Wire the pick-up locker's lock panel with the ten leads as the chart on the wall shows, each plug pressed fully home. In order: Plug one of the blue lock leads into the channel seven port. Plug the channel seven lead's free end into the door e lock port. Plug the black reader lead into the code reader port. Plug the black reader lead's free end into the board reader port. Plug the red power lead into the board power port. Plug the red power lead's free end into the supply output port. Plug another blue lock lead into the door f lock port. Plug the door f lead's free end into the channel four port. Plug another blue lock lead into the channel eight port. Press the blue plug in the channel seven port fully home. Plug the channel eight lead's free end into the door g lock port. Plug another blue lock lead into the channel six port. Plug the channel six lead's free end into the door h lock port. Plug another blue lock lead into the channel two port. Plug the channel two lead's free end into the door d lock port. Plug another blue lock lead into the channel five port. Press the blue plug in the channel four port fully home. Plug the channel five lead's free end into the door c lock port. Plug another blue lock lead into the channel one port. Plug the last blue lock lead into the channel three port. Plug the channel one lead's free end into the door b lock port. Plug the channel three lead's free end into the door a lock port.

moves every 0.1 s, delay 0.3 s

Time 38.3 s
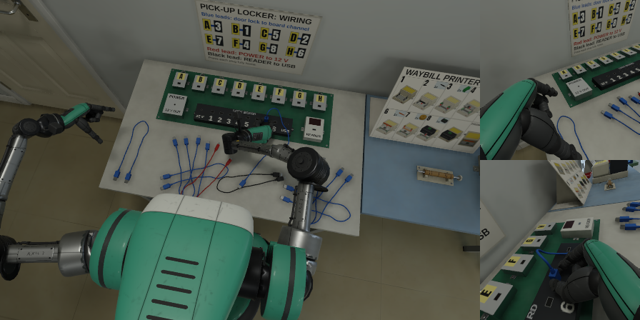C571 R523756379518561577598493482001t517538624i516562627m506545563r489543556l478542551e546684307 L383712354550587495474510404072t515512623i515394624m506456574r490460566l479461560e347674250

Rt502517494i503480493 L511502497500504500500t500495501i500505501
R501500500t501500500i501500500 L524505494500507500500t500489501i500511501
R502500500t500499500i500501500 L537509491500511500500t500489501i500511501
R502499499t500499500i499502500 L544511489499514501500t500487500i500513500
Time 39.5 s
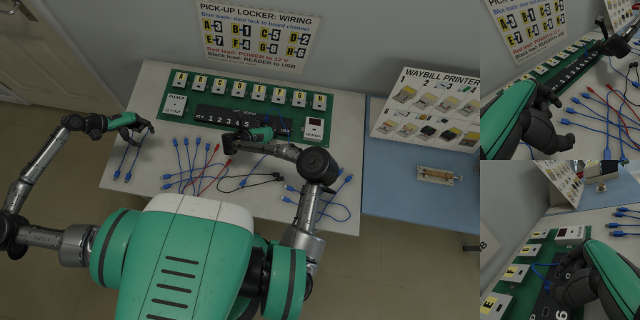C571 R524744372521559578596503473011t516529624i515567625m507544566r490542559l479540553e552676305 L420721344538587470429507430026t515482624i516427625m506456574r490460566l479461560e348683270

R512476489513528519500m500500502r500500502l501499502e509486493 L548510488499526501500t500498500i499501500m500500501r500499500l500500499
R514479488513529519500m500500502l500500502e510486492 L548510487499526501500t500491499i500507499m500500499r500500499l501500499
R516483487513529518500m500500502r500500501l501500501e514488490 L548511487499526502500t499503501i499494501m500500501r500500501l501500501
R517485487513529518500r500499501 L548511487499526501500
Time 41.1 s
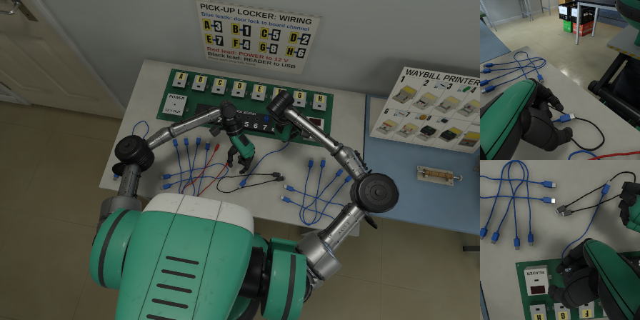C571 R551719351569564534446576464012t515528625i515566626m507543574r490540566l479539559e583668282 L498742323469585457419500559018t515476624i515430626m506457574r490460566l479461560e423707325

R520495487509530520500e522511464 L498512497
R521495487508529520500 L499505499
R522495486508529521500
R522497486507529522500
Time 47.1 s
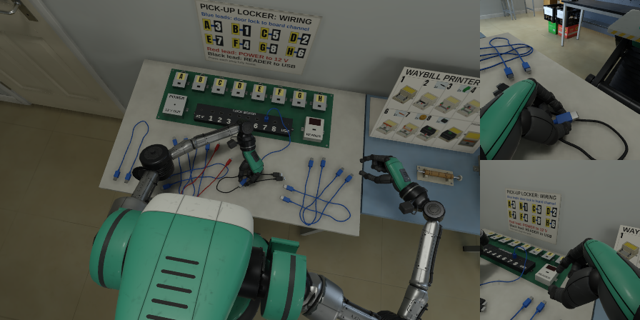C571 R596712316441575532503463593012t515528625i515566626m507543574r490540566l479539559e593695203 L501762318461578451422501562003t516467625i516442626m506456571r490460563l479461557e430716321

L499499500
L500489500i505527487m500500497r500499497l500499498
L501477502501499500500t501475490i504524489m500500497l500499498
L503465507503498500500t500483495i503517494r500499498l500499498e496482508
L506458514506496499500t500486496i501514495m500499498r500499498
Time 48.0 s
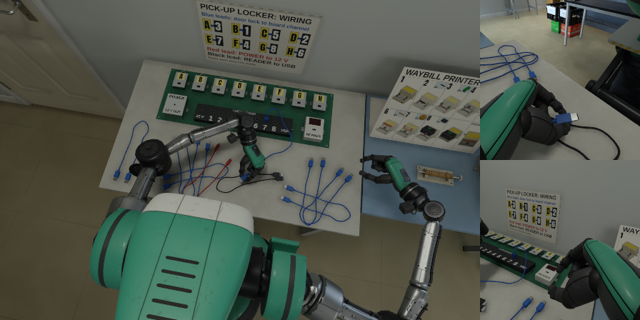C571 R596712316441574532503463593012t515528625i515566626m507543574r490540566l479539559e593695203 L502750321463580453420498560003t514467625i517442626m506456564r490459557l478459552e428709324

L517479538521489493500t502484495i503516494e497475505
L517485539523490493500t502481494i503518493
L517490539524491493500t502479493i504521492
L517493539524492492500t502476491i504523490
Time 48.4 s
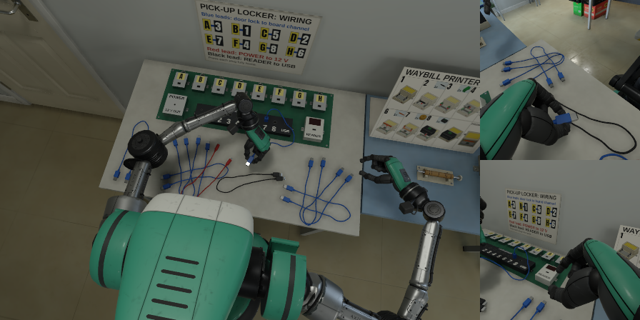C571 R596712316441574532503463593012t515528625i515566626m507543574r490540566l479539559e593695203 L509733336476593473411490545004t514467625i516442626m506455563r490457556l478458551e426696328

L517496538525493491500t503474490i504525489
L517498538526494491500t505472489i502528487
L517500538526495491500t507473489
L516502538526496491500t508473489e499497501
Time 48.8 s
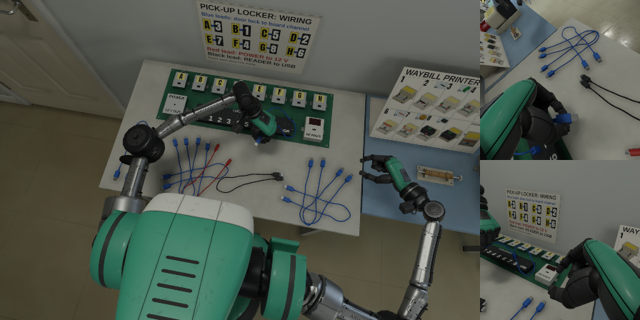C571 R596712316441575532503463593012t515528625i515566626m507543574r490540566l479539559e593695203 L516730351486599498406487531003t513466625i519442626m506455562r490457556l478458551e426692328

L516503539526498492500e499498500
L515503540526499492500
L512506542526500492500
L509508544525500492500
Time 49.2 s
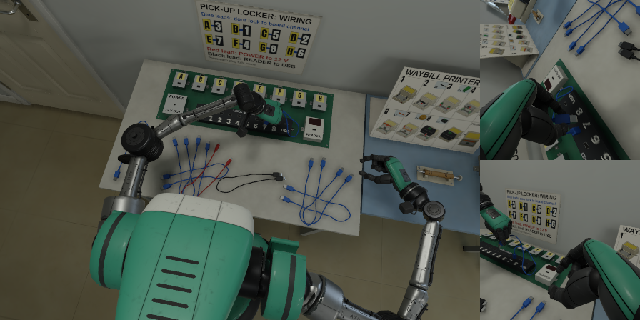C571 R596712316441575532503463593012t515528625i515566626m507543574r490540566l479539559e593695203 L523729368496594533402489519003t511466624i516442626m506455562r490457556l478458551e426690328

L501511546524501493500
L493514546523502493500
L479521542520503494500
L470526535517503495500e477518498
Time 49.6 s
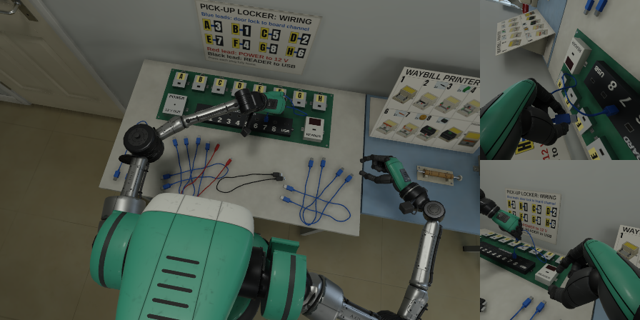C571 R596712316441575532503463593012t515528625i515566626m507543574r490540566l479539559e593695203 L528730389505574567401494514003t512466624i516442626m506455562r490457556l478458551e427693328

L469531526511502497500
L477532518505501499500t506476491i505525489
R501500500 L487531510t505484495i503518493
L494524505t504487496i502515495
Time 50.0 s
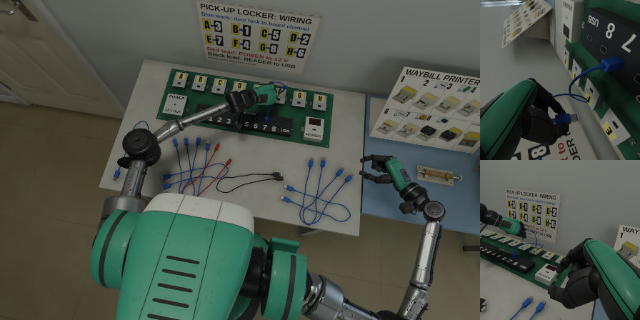C571 R596712316441575532503463593012t515528625i515566626m507543574r490540566l479539559e593695203 L520738406512554583401497516003t513466624i516442626m506455562r490457556l478458551e419700327

L498515501
Lt502486496i503515495
hold
hold
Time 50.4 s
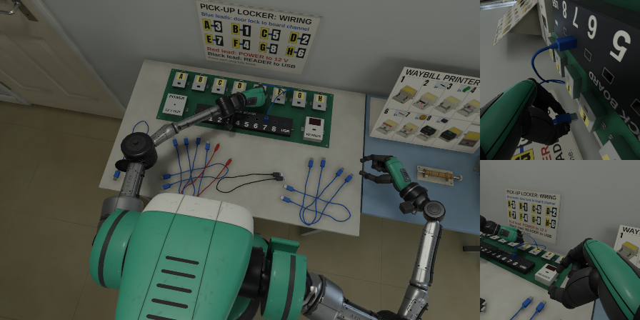C571 R596712316441575532503463593012t515528625i515566626m507543574r490540566l479539559e593695203 L515749410513552584401497517004t514467625i516441626m506455562r490457556l478458551e419704326

hold
L504501500499499497500
L507502500497498493500
L505504500496497491500
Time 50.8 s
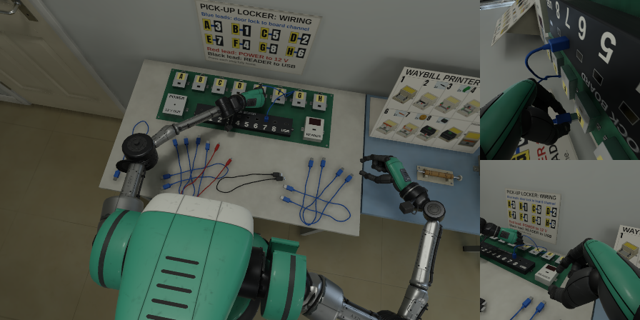C571 R596712316441575532503463593012t515528625i515566626m507543574r490540566l479539559e593695203 L515750410513552584401497517004t514467625i517441627m506455562r490457556l478458551e420704326

L501503501496497492500
L499502501498498495500
hold
hold
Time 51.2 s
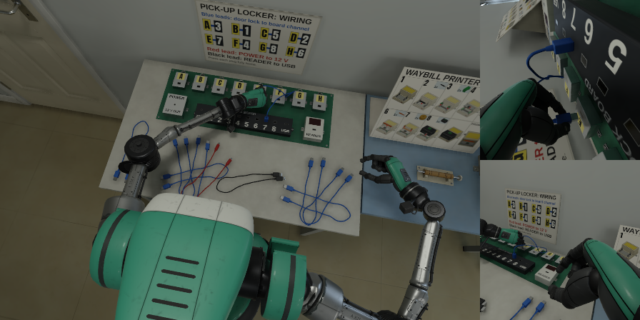C571 R596712316441575532503463593012t515528625i515566626m507543574r490540566l479539559e593695203 L517751410515554583401507514004t514467625i517441627m506455562r490457556l478458551e421708325

Lt501486496
hold
hold
L499500499500500499500
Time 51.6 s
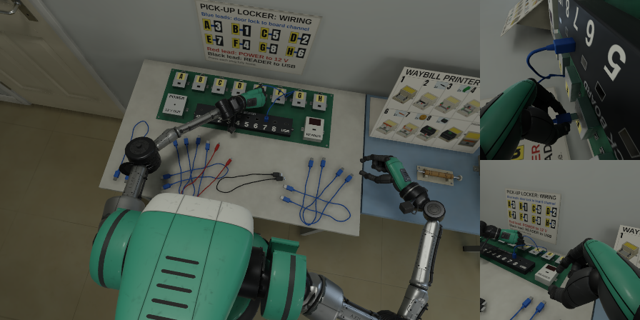C571 R596712316441575532503463593012t515528625i515566626m507543574r490540566l479539559e593695203 L516752410516555582401510512004t514467625i517441627m506455562r490457556l478458551e420709325

L499502499500500498500
L499503500
L500504500
L500505500
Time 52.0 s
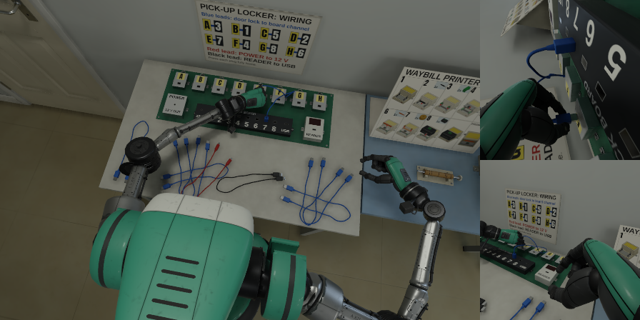C571 R596712316441574532503463593012t515528625i515566626m507543574r490540566l479539559e593695203 L516752410516555582401511512004t513467625i517441627m506455562r490457556l478458551e420709325

L500505499
L500504500
Lt503485495i502517493
L499502500t504483494i503520492
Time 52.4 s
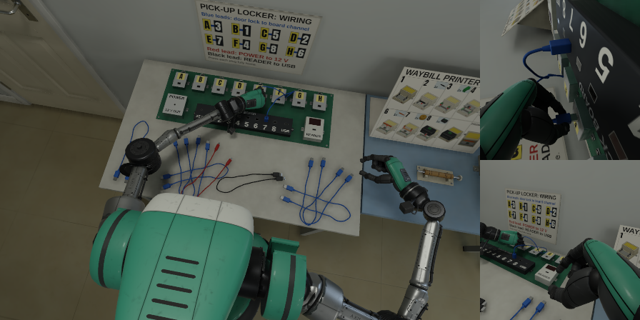C571 R596712316441575532503463593012t515528625i515566626m507543574r490540566l479539559e593695203 L516753410517554582401512512003t513466625i517441627m506455562r490457556l478458551e420710324

Lt504480493i503522491
Lt505478492i503524489
Lt504477491i500527487
Lt506476491i500529486
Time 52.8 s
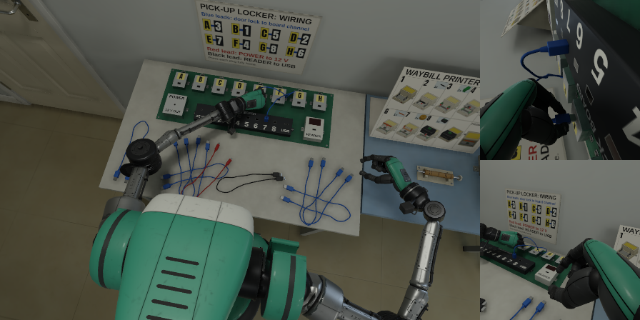C571 R596712316441574532503463593012t515528625i515566626m507543574r490540566l479539559e593695203 L517754410517554582401512512003t512466624i517441626m506455562r490457556l478458551e421710324

Lt508474490
Lt508472488i505531485
L498501501498500498500t509467485i507535482
L495503502497500494500i507535481
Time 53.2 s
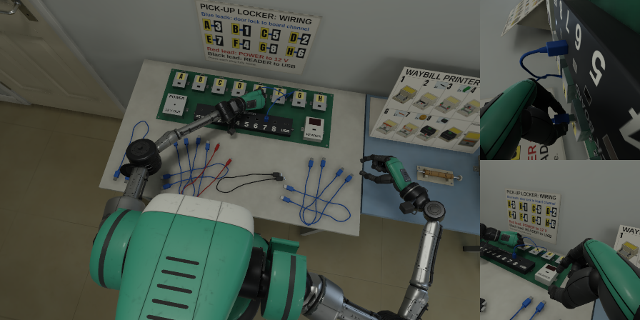C571 R596712316441574532503463593012t515528625i515566626m507543574r490540566l479539559e593695203 L516754410517554582401512512002t511465624i516441626m506455562r490457556l478458551e421711324

L493505503498500494500t509467485
L494508502
L494509502
L494511503
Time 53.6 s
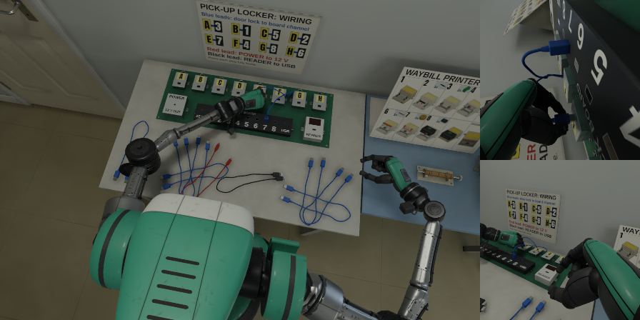C571 R596712316441574532503462593012t515528625i515566626m507543574r490540566l479539559e593695203 L516754410520555581402517512002t512465624i516441626m506455562r490457556l478458551e419710325

L493511504
L493513504
L493513504
L493514503
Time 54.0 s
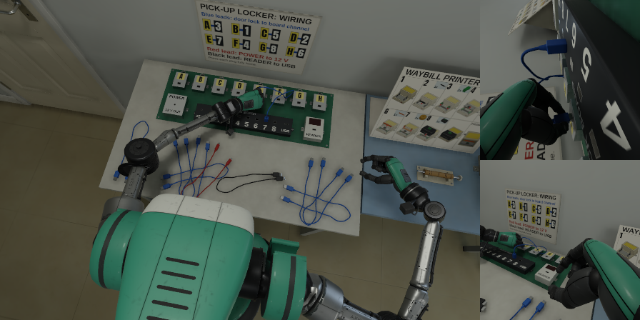C571 R596712316441574532503462593012t515528625i515566626m507543574r490540566l479539559e593695203 L515755410521554581403519513002t512464624i515440626m506455562r490457556l478458551e419709325

L493514503t508469485
hold
hold
hold
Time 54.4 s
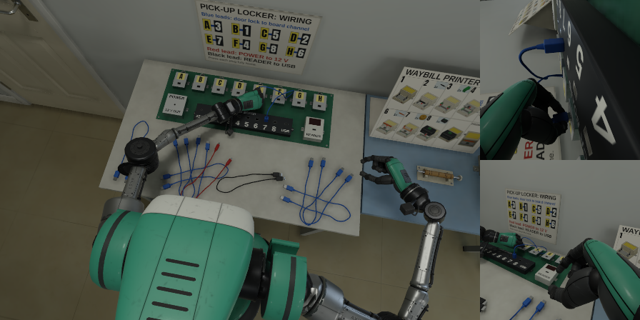C571 R596712316441574532503462593012t515528625i515566626m507543574r490540566l479539559e593695203 L515756410522554581403520513000t511462623i515439627m506455562r490457556l478458551e420709325

L497508503
L500505502
L500503502
L499502501
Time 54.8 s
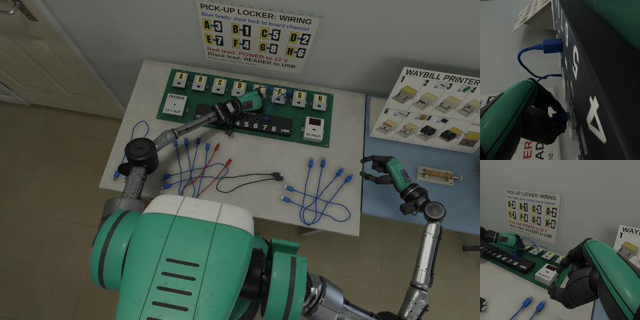C571 R596712316441574532503462593012t515528625i515566626m507543574r490540566l479539559e593695203 L515756410522554581403520513000t510461623i515438627m506455562r490457556l478458551e419709325

hold
hold
L499503501t505476490i505530488
L500503501t502492497i502511497
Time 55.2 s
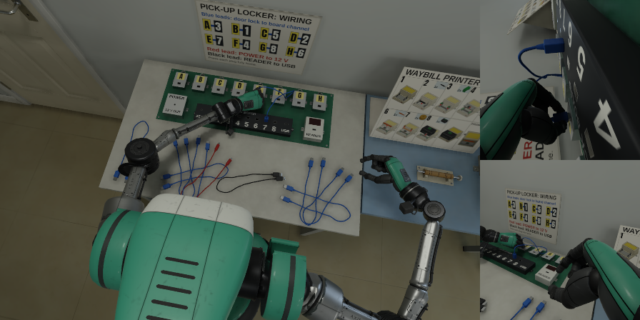C571 R596712316441574532503462593012t515528625i515566626m507543574r490540566l479539559e593695203 L515756410521555581403519512000t511462623i515438627m506455562r490457556l478458551e419710325

L501503501t500501500i500499500
L501502499i499499500
L500495493t501502500i499498500
L496483486499500500500t501502500i499498500
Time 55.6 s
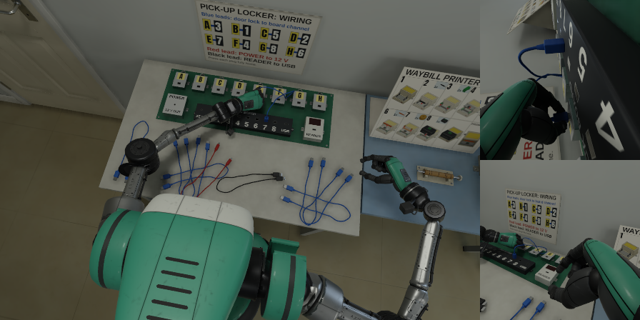C571 R596712316441574532503462593012t515528625i515566626m507543574r490540566l479539559e593695203 L515756410521555581402518512001t510463623i516438627m506455562r490457556l478458551e420710324

L489468482498499499500t502505500i500496499m500500502r500501501l500501501
L481458481495497498500t503507501r500501502l500500503
L473451483492496497500i500499499m500501507r500502506l500501503
L466448486489495496500m500501504r500501504l501502506
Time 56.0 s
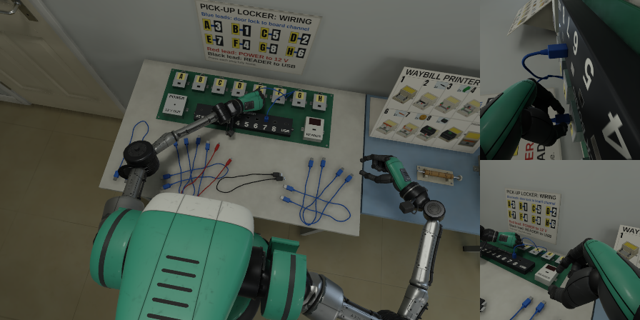C571 R596712316441574532503463593012t515528625i515566626m507543574r490540566l479539559e593695203 L514752407520556580402518512005t511465623i515435627m506455562r490457556l478458551e413714323

L457454485486494496500t502501500i500502499m500501507r500501506
L450464483484494495500m500500505r500501505l500500503
L445473481483494495500t501500500m500500505l501500502
L443479481483493494500
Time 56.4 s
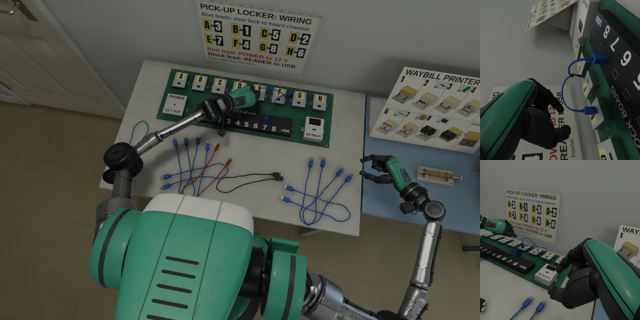C571 R596712316441574532503462593012t515528625i515566626m507543574r490540566l479539559e593695203 L505735400519562576403523505012t514472624i515433626m507456568r490459560l478460555e402711322

L443484480482493494500m500500502r500500501l501500501
L442487481481493494500l500500501e457483474
L442489481481492494500e460482471
L442490481481492494500e463483469
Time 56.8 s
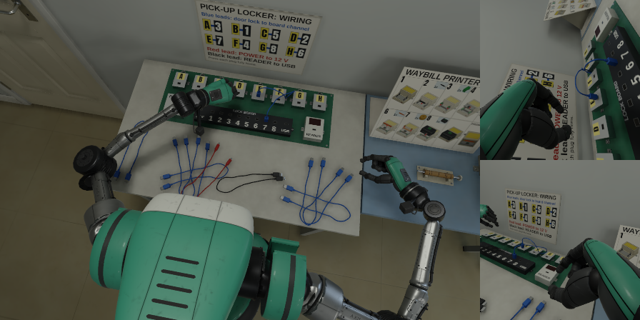C571 R596712316441574532503462593012t515528625i515566626m507543574r490540566l479539559e593695203 L480722391518578561406531488011t515472624i515434625m507457573r490460565l479461559e378704313

L442492481480492494500e466485466
L441493482480492494500e470483466
L441493482481492494500
L441494481481493494500
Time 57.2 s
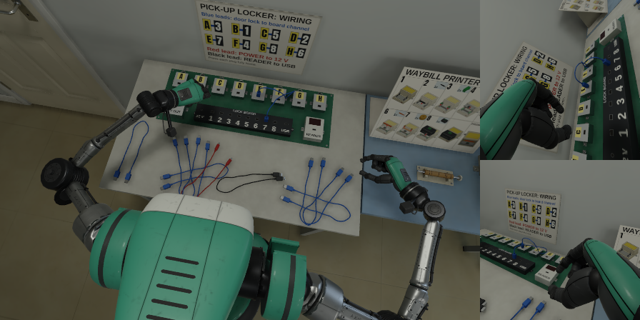C571 R596712316441574532503463593012t515528625i515566626m507543574r490540566l479539559e593695203 L457718381519589541411533470011t515472624i515434625m507457574r490460566l478461559e362697300

L441494480481493493500
L440494480481493493500
L438494480482493494500
L438494481483493495500
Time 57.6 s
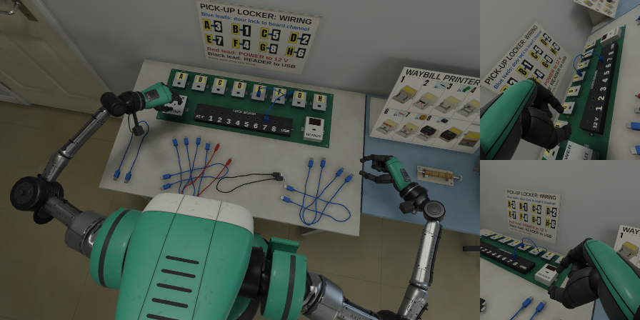C571 R596712316441574532503463593012t515528625i515566626m507543574r490540566l479539559e593695203 L433716372524595520418531452011t515472624i515434625m507457574r490460566l478461559e352690284

L439494481485493495500
L441495481486494495500
L447495482489496496500
L455496485491497497500
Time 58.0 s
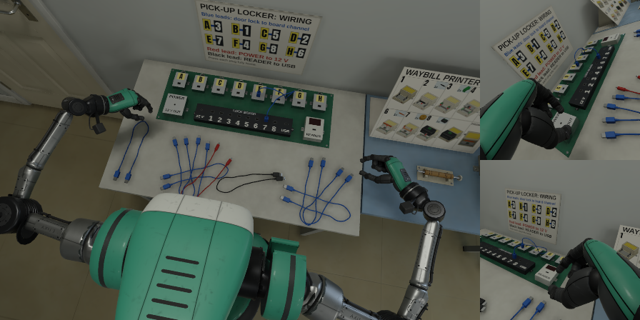C571 R596712316441574532503462593012t515528625i515566626m507543574r490540566l479539559e593695203 L409713363531595500426524438011t515472624i515434625m507457574r490460566l478461559e348682270

L465498489494497498500
L474499492496498499500
L485499495
L494499498498500500500
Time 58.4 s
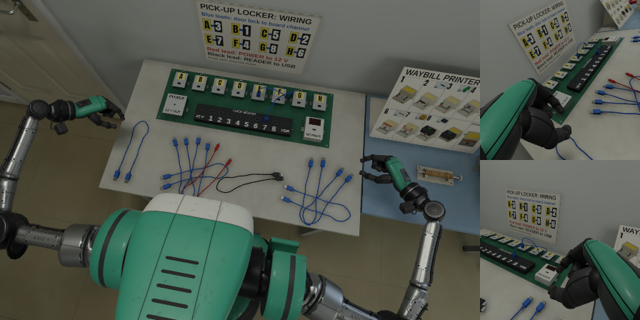C571 R596712316441574532503462593012t515528625i515566626m507543574r490540566l479539559e593695203 L391712356536593490430520431011t515472624i515434625m507457574r490460566l478461559e347678264

hold
hold
R491501509500498496500t500499500
R482502518500497491500 L500500500
